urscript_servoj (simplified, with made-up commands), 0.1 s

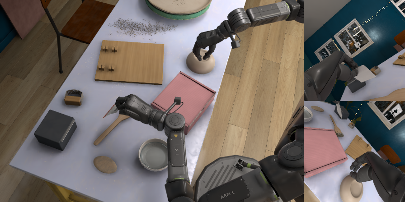R joints 70 55 -74 113 62 -58 26, 481 -175 152, 0 0 -100, 84 55 0, 3, tips 15 38 125, 24 56 126, 6 56 126, -10 40 66, -21 39 60. L joints 48 48 -68 108 -28 -63 92, 598 234 177, 75 10 -66, -65 -10 -75, 0, tips 14 -41 123, 23 -51 126, 7 -53 125, -10 -42 56, -22 -42 51. Torso joints 285. Base. Camera 193 682 1114, 29 -47 -83, -82 -57 4
right: servoj([1.2241, 0.9651, -1.2958, 1.9640, 1.0766, -1.0134, 0.4603])
right: rq_move(246)
right: set_thumb([0.015, 0.038, 0.125])
right: set_index([0.024, 0.056, 0.126])
right: set_middle([0.006, 0.056, 0.126])
right: set_ring([-0.010, 0.040, 0.066])
right: set_little([-0.021, 0.039, 0.060])
left: servoj([0.8408, 0.8402, -1.1854, 1.8832, -0.4890, -1.1013, 1.6097])
left: rq_move(255)
left: set_thumb([0.014, -0.041, 0.123])
left: set_index([0.023, -0.051, 0.126])
left: set_middle([0.007, -0.053, 0.125])
left: set_ring([-0.010, -0.042, 0.056])
left: set_little([-0.022, -0.042, 0.051])
set_torso([0.285])
set_base([0.000, 0.000, 0.0000])

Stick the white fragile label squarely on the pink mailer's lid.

right: servoj([1.2236, 0.9655, -1.2958, 1.9640, 1.0756, -1.0125, 0.4607])
right: set_thumb([0.015, 0.038, 0.124])
right: set_index([0.023, 0.056, 0.126])
right: set_middle([0.006, 0.057, 0.125])
left: servoj([0.8084, 0.7815, -1.2144, 1.9752, -0.5498, -1.2040, 1.5750])
left: set_thumb([0.016, -0.052, 0.119])
left: set_index([0.021, -0.043, 0.123])
left: set_middle([0.006, -0.047, 0.122])
set_base([0.000, 0.000, 0.0001])
